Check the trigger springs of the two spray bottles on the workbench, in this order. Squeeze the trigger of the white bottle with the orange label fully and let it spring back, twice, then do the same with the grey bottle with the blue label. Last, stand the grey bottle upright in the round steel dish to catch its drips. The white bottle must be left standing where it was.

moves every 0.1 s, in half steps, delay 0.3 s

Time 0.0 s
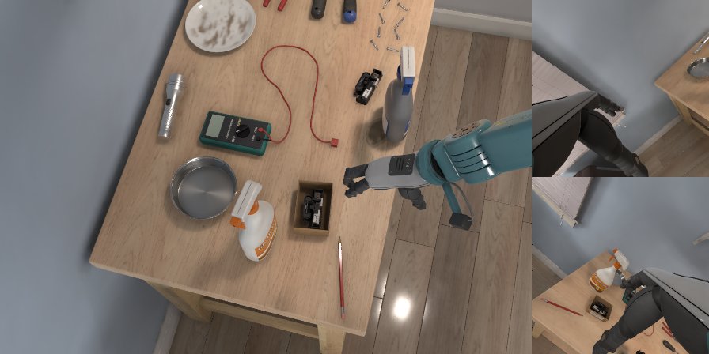C566 R528739342500600500404500527096t515488623i521606624m504606625e597638321 L462717258500600500596500473096t515512623i521394624m504394625e489691181

hold
R500504500e500504500 L500504500e500510502
R500514500e500514502 L500516500e498532506
R498528500e500528502 L500530500e498556510
R498542500e506546508 L498542502e495570512
R498554500e519564521 L498554502e495576512
R500560500e525572529 L500558500e496578510
R500552500e513560517 L500550500e496570510
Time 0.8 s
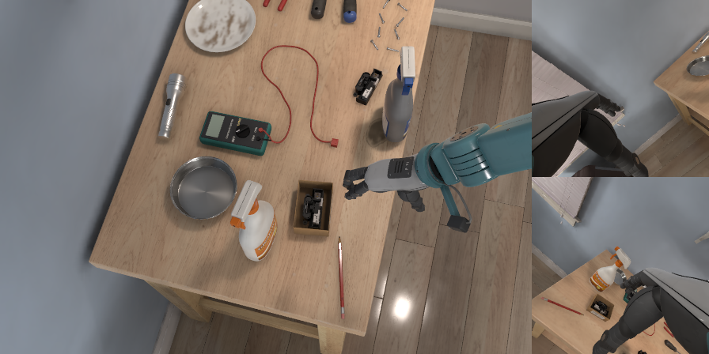C566 R528744342500600500404500527096t515488623i521606624m504606625e598644323 L462722258500600500596500473096t515512623i521394624m504394625e489701183

R500544500e500544502 L500544500e496562510
R500542498e498540498 L498542500e496558510
R500542500e498540498 L500544500e496558510
R500542500e496540498 L500542500e494556510
R500540500e494536494 L500540500e494556510
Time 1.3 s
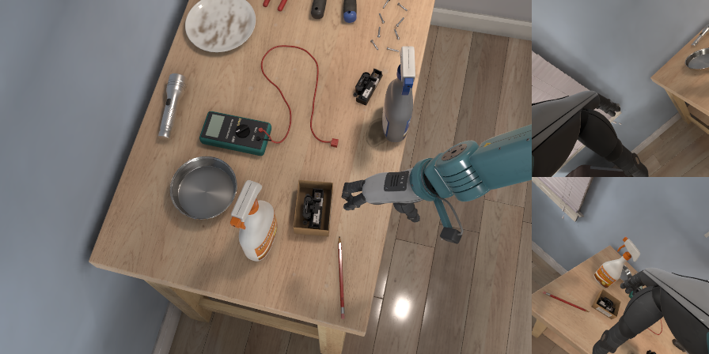C566 R528758342500600500404500527096t515488623i521606624m504606625e601658326 L462736258500600500596500473096t515512623i521394624m504394625e487719185

R500540500e496538494 L500540500e494556510
R500544500e500544500 L500544500e495562512
R500544500e500542500 L502544500e495564514
R502538500e490532490 L502536500e497560516
R502524500e477512469 L500524500e495550518
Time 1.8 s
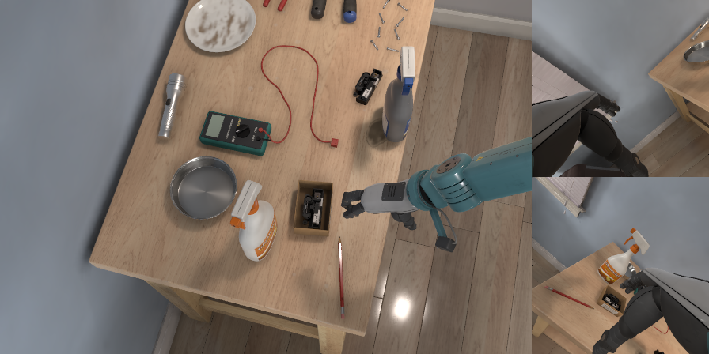C566 R528769342500600500404500527096t515488623i521606624m504606625e600669326 L461747258500600500596500473096t515512623i521394624m504394625e486735187

R500510498e483502475 L500512498e497528512
R500502498 L502502498
hold
hold
hold
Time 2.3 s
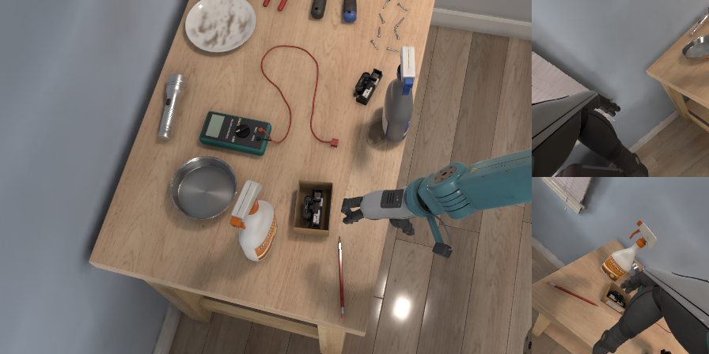C566 R528774342500600500404500527096t515488623i521606624m504606625e597673321 L462752258500600500596500473096t515512623i521394624m504394625e485745190

hold
R494500502500504504500t500504501i500496501m500496500
R488498501498508506500t500510501i500490501m500490500e541534532
R474496499493514512500t500504501i500496501m500499500e554560550
R456494498493518516500t500515503i500491502m500494500
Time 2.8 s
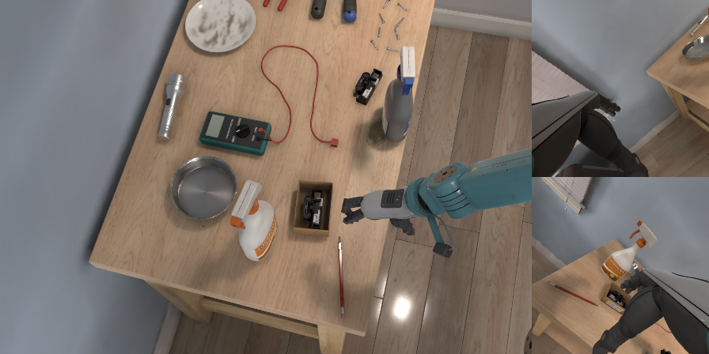C566 R527774342498600500404498529096t515490624i521603625m504604625e599674323 L462752257500600500596500473096t515512623i521394624m504394625e485745190

R434490495493522522500t500503500i500497500
R416486494491526524500
R406484492491528528500m500496500
R406486490491526528500t500503500i500499500m500497500
R420486492489526530500t500517501i500489501m500492500
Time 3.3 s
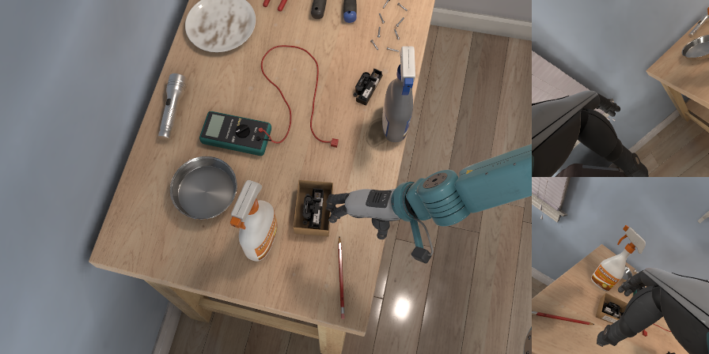C566 R514772341483598495411487544080t515500625i521594626m504597625e608696340 L462752258500600500596500473096t515512623i521394624m504394625e485745190

R436488495489524532500t500503500i500498500m500499500
R452490494489524532500t500496499i500503499m500501500
R464492494489522532500i500506499 L500500500
R476496495487522531500m500502500e488584501
R484496495487522531500e494568498
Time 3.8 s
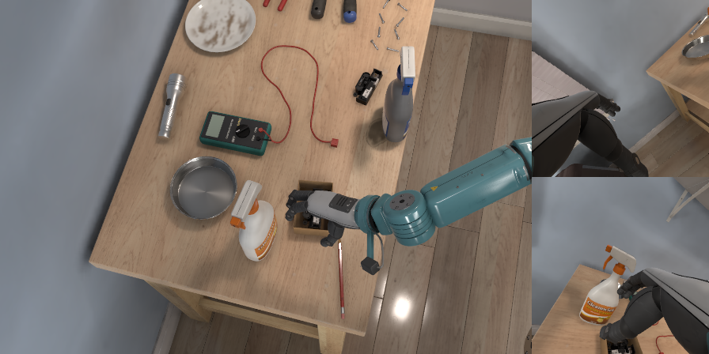C566 R494768339457590492429472565072t515505625i521591626m504593625e601728352 L462752258500600500596500473096t515512623i521394624m504394625e485745190

R490500498489522530500e492566494
R492500498489522530500t500499500
R494500498489522532500
R498500496487522531500
R498502498487522529500
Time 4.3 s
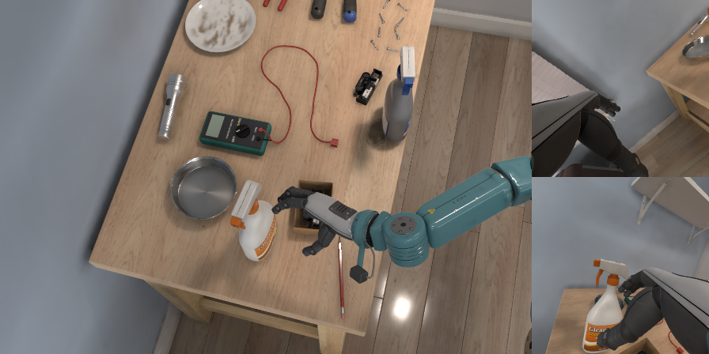C566 R488766339433574494453464581079t515500624i521594625m504594625e599747351 L462752258500600500596500473096t515512623i521394624m504394625e485745190

R498502498487522529500
R498502498489522530500
R500502496489522530500
R498504498487522529500
R498502498487522531500e480568455
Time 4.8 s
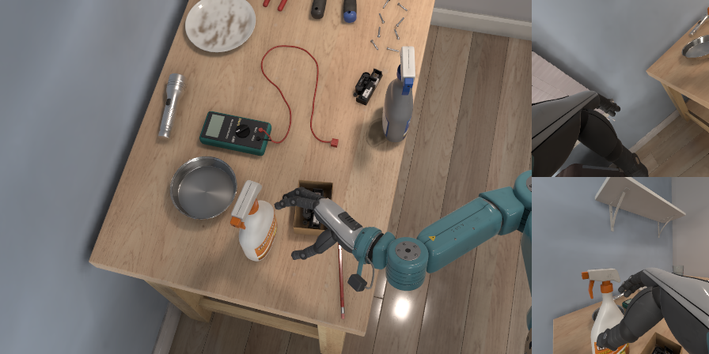C566 R487766338415552502481465592080t515499624i521594625m504594625e597768344 L462752258500600500596500473096t515512623i521394624m504394625e485745190

R498504498489522530500
R496504498489524530500
R496504498487524529500
R494504498487522531500
R494504500487522529500e470542451
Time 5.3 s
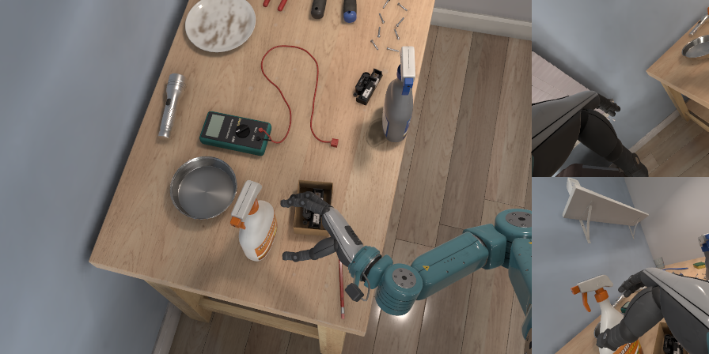C566 R486765338405529516508474596080t515499624i521594625m504594625e591786332 L462752258500600500596500473096t515512623i521394624m504394625e485745190

R494504500489522530500
R494502500489520526500
R494504500491516522500
R496502500493510516500
R498502500496506510500
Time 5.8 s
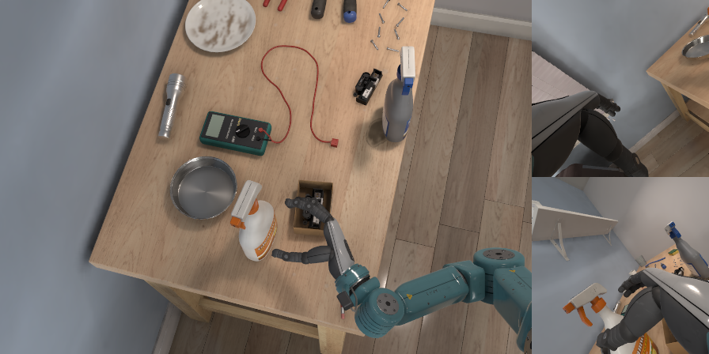C566 R485765339406505534533492594080t515499624i521594625m504594625e583797319 L462752258500600500596500473096t515512623i521394624m504394625e485745190

R498500500498504504500
hold
hold
hold
R486498509
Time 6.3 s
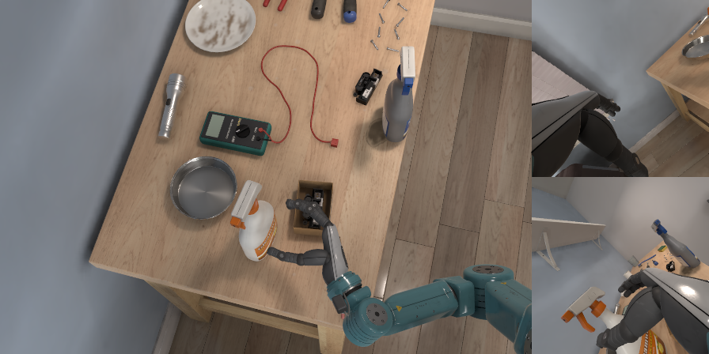C566 R484765339407500538538497593080t515499624i521594625m504594625e580800314 L462752258500600500596500473096t515512623i521394624m504394625e485745190

R469496517
R455498522e464490508
R449500522t500501500e460488508
R451500520t500505501i500498500m500499500e462490504
R459498516t500503500m500498500
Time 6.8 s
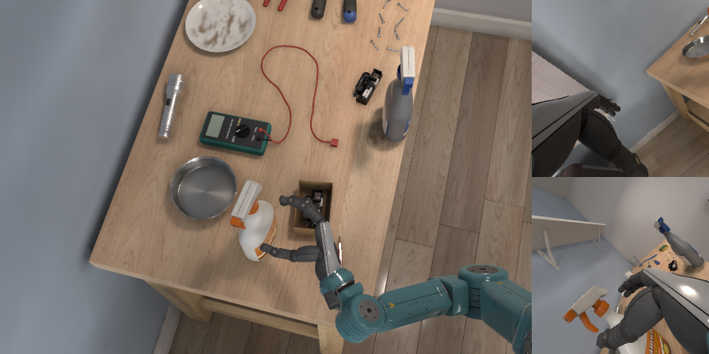C566 R479765342407500538538497593080t515499624i521594625m504594625e575799315 L462752258500600500596500473096t515512623i521394624m504394625e485745190

R471500511t500505500i500495500m500495500
R482500507i500495500m500495500
R492500504t500504500i500495500m500495500
R498500502t500504500i500495500m500495500
Rt500504500i500495500m500495500
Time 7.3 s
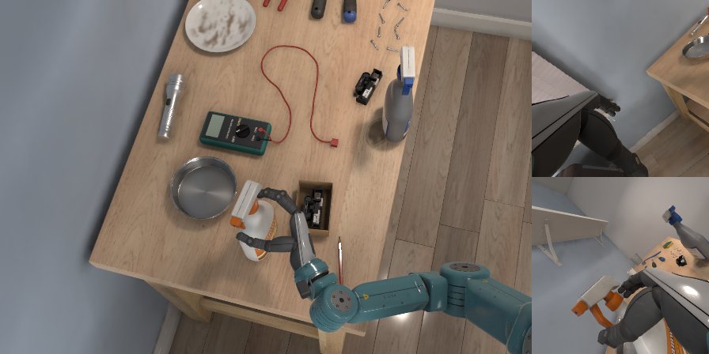C566 R469765345407500538538497592070t515504625i521589625m504590625e567797315 L462752258500600500596500473096t515512623i521394624m504394625e485745190

Rt500504500i500495500m500495500
Rt500504500i500501500m500495500
R500500500t500504500i500501500m500495500
R500500502t500504500m500495500
R502502504502500500500t500505500i500496500m500498500
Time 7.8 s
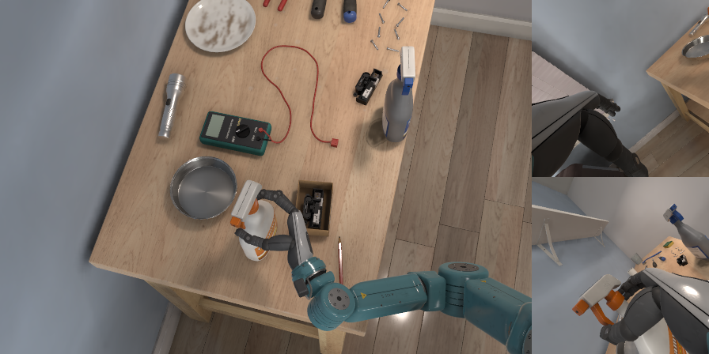C566 R469765346407500538538497593059t515510625i521585625m504583625e567797315 L462752258500600500596500473096t515512623i521394624m504394625e485745190

R502502504504500498500t501515499i500489500m500495499
R502502504504500498500t501525496i500483498m500493498
R502504504504500498500t501527495m500492498
R502502504504500498500t502527494i499482497m500489498
R502502502504500498500i499481497m500488498
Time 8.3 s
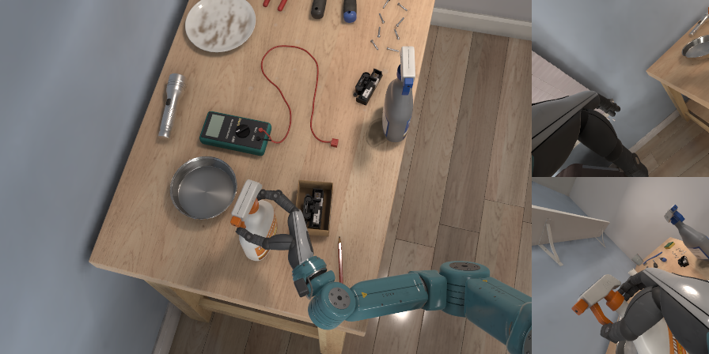C566 R469765346407500538538494592047t515517624i521580625m504578625e568797316 L462752258500600500596500473096t515512623i521394624m504394625e485745190

R500502502504500498500t502521495i499480497m500489498
R500502502t502522495
Rt502523494
Rt502524494i499483496m500492498
R502502500500500500500
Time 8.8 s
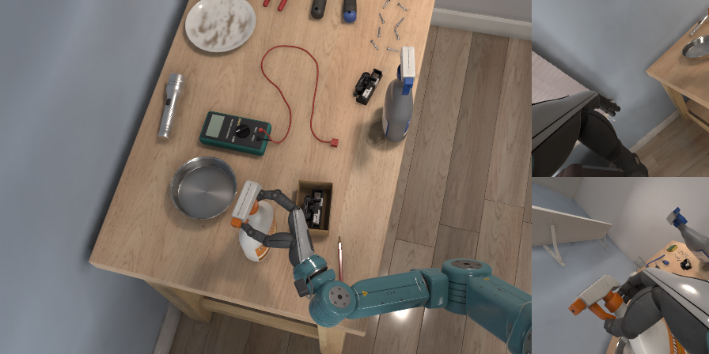C566 R469765347407500538538491592040t516520624i521577625m504573625e569796317 L462752258500600500596500473096t515512623i521394624m504394625e485745190

hold
R500502500t501513498i500491499m500496499
R500502500496500500500t499500500i500500501m500501500
R500500498494500502500t500499500i500501500
R500500498t500500499i500501500m500501500
R498500498496500502500t500504499i500500499m500501499
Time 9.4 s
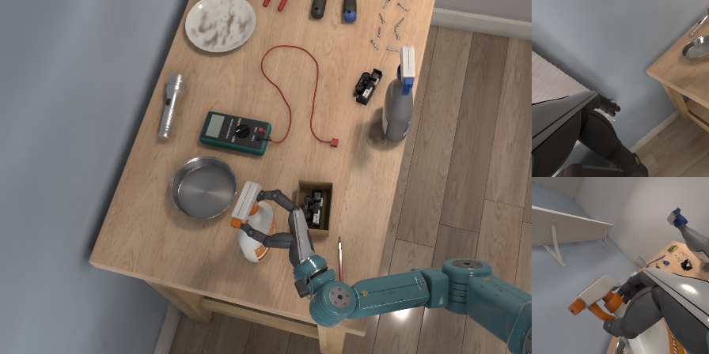C566 R469765347407500537537491592043t516517625i521578626m504574625e569796317 L462752258500600500596500473096t515512623i521394624m504394625e485745190

R498498498494500502500t499505500i500501500
R498498498494500502500t499499500i500506500m500507500
R498498498496500502500t498493500i499512500m500514500
R500498498t498491500i499514499m500517500
Rt499492500i500506500m500509500
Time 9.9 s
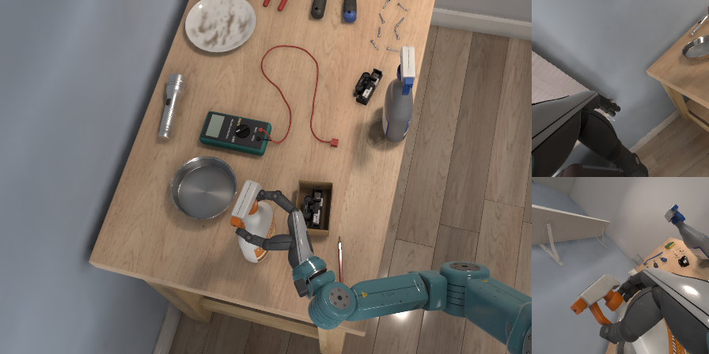C566 R469765346407500537537496593058t516509624i521583626m504580625e568797315 L462752258500600500596500473096t515512623i521394624m504394625e485745190

Rt500497500i500499500m500501500
Rt501500500
Rt501502500i500498500
R498500498t500503500i500499500m500497500
R496500496t500505500i500496500m500495500
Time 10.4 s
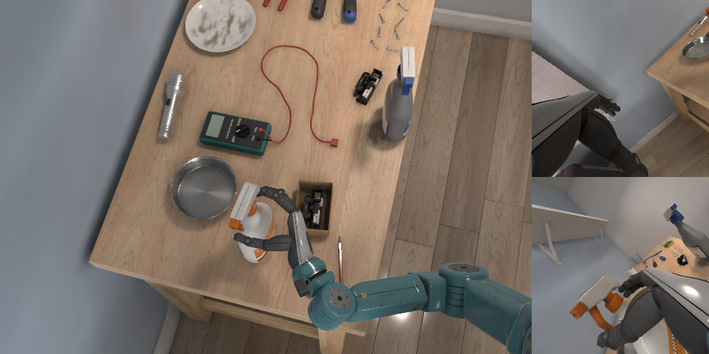C566 R469765346407500537537497593077t515500624i521592626m504592625e567797315 L462752258500600500596500473096t515512623i521394624m504394625e485745190

R494500494500498500500t500505500m500495500
Rt500505500i500496500m500495500
R498500498t500505500i500496500m500495500
Rt500505500i500496500m500495500
Rt500505500i500496500m500495500
Rt500504500i500501500m500495500
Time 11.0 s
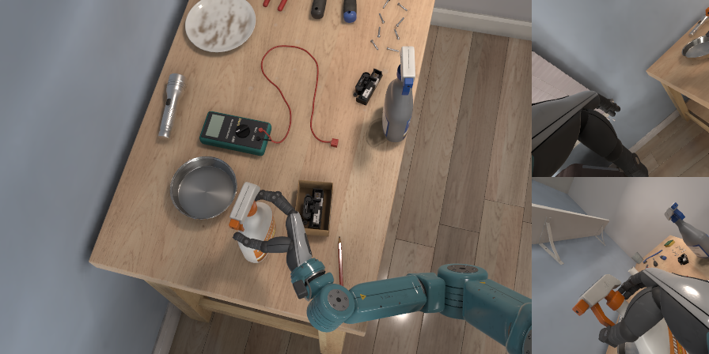C566 R468765345407500537537497593065t515507624i521588626m504586625e567797315 L462752258500600500596500473096t515512623i521394624m504394625e485745190

Rt500499500i501500500m499500500
R500502500t500509500i500494500m500497500
R500502502502500500500t501520498i500487499m500494499
R502502504504500500500t502527495i499482498m501491498
R502502504504500498500m500491498e505496512
R502502502504500498500t502524495i499480497m500488498
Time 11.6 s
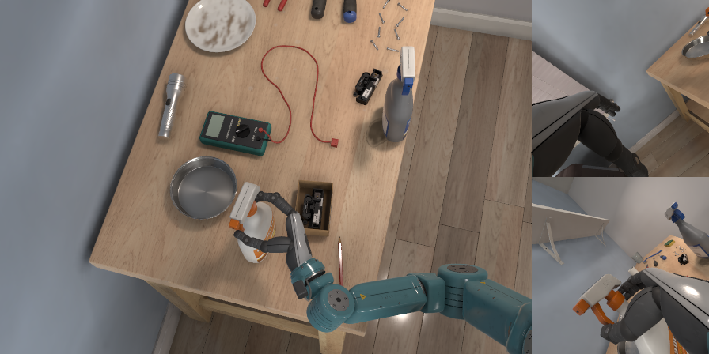C566 R468765345407500537537497593057t515511625i521584626m504582625e567797315 L462752258500600500596500473096t515512623i521394624m504394625e485745190

R502502502504500498500i499480497m500488498
R502504502504500498500t503521495i500480496m500488498
R500504502504500498500
Rt502523494i500482497m500491498
R500502500
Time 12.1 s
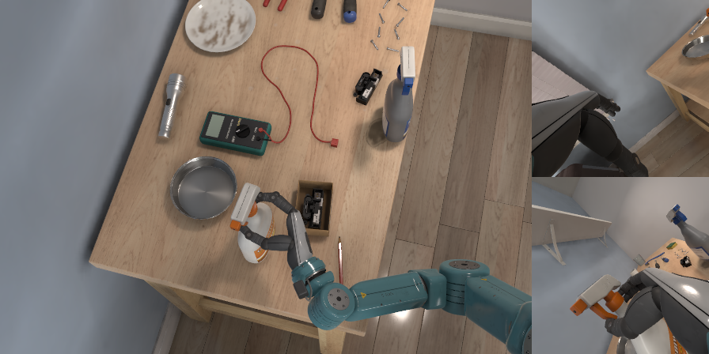C566 R468765346407500537537493593041t515521624i521578625m504575625e568796317 L462752258500600500596500473096t515512623i521394624m504394625e485745190

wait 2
Rt500512498i499491499m500496499
R500500498496500500500t500499500i500499500m500499500
R498500496494500502500i500501500m500501500
R498500496t500500499i500501500m500501500
R498498496496500502500t500504499i500500499m500500499
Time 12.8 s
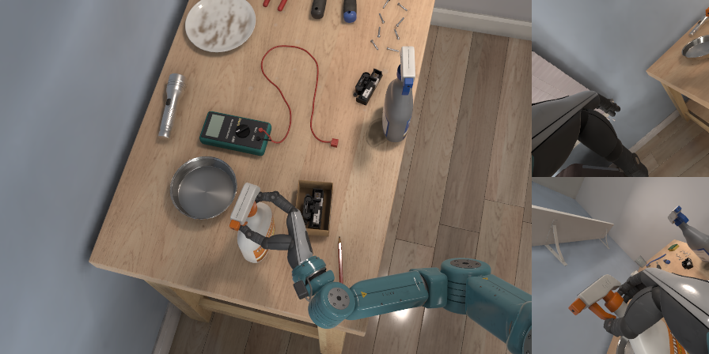C566 R468765346407500537537491593041t516520624i521578626m504575625e568796317 L462752258500600500596500473096t515512623i521394624m504394625e485745190

R500498496494500502500t500504500i500500499m500500499
R500498496t499499500i500505500m500506499
R500498496498500502500t499492500i499511500m500512499
R512498493t499487500i499515500m500517500
R527498489i500509500m500510500
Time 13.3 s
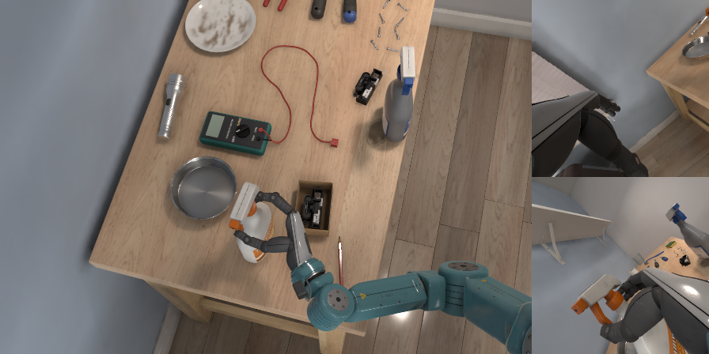C566 R468765345407500537537496593057t516510624i522584625m504581625e567797315 L462752258500600500596500473096t515512623i521394624m504394625e485745190

R544498494496496500500t500495500i500501500m500503500
R556498503494494500500i500497500e557498521
R571498523492492500500e578488536
R580498544492492500500t500501500e598478547
R586496556494490500500e611478535
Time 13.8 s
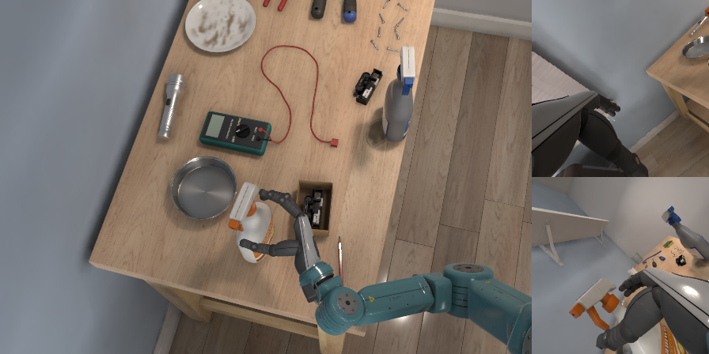C566 R475765343406500535535499594083t515498624i521596625m504595625e575798317 L462752258500600500596500473096t515512623i521394624m504394625e485745190

R589496562496490500500e616480513
R593496562496492500500e615484491
R593498562498494500500e609486475
R595500562500494500500e606484467
R597502560500494500500
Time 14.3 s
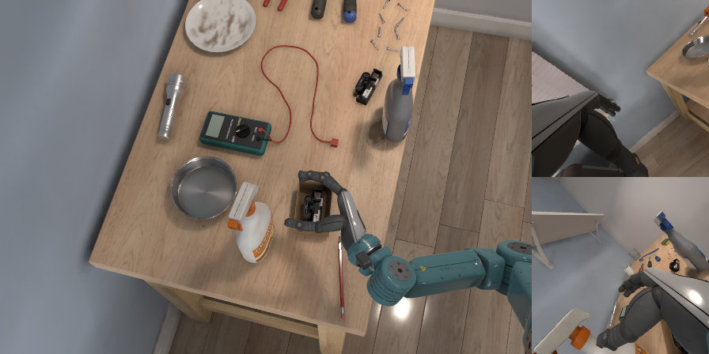C566 R496764355404503526527504596080t515499624i521594625m504595625e603792323 L462752258500600500596500473096t515512623i521394624m504394625e485745190

R597502558500494500500
R598500556500496500500
R600502557500496500500e586446468
R597506558500494500500e574450465
R595506558502494502500
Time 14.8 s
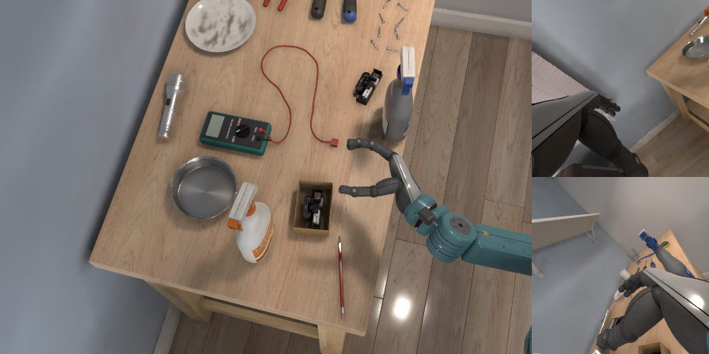C566 R521764370402503520520505598080t515499624i521594625m504595625e630784315 L462752258500600500596500473096t515512623i521394624m504394625e485745190

R595504560504496502500
R591504566504496502500
R587504572504494500500
R579502578504494500500
R568500581504494502500
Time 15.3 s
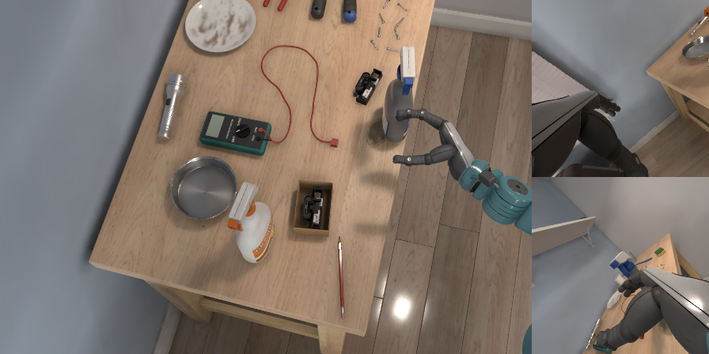C566 R546765386401502515515503599080t515499624i521594625m504595625e646770309 L462752258500600500596500473096t515512623i521394624m504394625e485745190

R553500576504494502500
R535500568506496502500
R516500551506498500500
R503500532504500500500
R497500514502500500500
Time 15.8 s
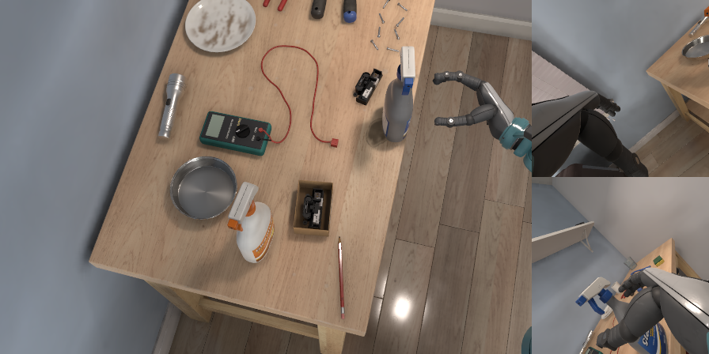C566 R565765407400500508508499600080t515499624i521594625m504595625e646758318 L462752258500600500596500473096t515512623i521394624m504394625e485745190

R498500504
hold
hold
hold
R482498501
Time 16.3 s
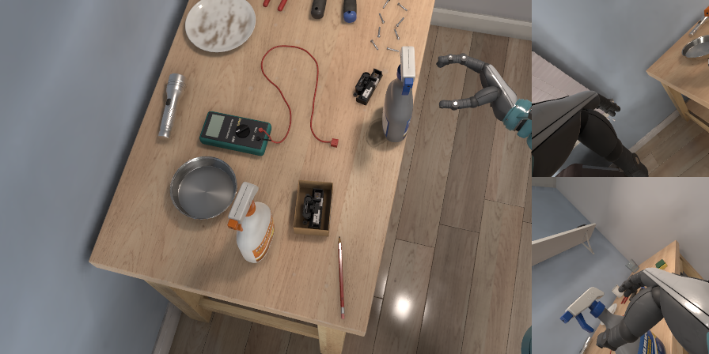C566 R565765411400500508508497600080t515499624i521594625m504595625e644758321 L462752258500600500596500473096t515512623i521394624m504394625e485745190

R464496504
R448496506
R444500505t500501500
R446500504t500505500i500497500m500498500
R454500504t500503500i500498500m500497500
R466498502t500505500i500495500m500495500
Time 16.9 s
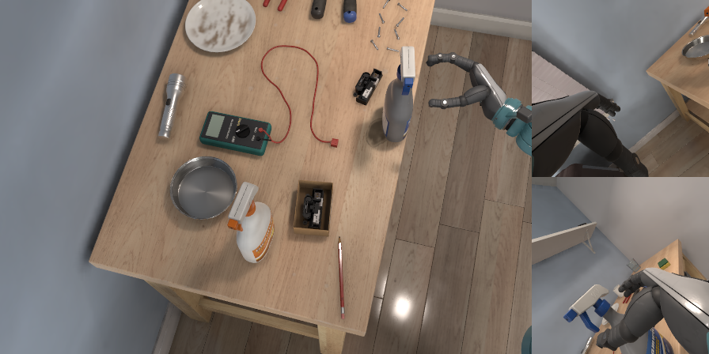C566 R557765412400500508508497600080t515499624i521594625m504595625e640760325 L462752258500600500596500473096t515512623i521394624m504394625e485745190

R478500501t500505500i500495500m500495500
R490500502t500505500i500495500m500495500
Rt500505500i500495500m500495500
Rt500505500i500495500m500495500
Rt500505500i500495500m500495500
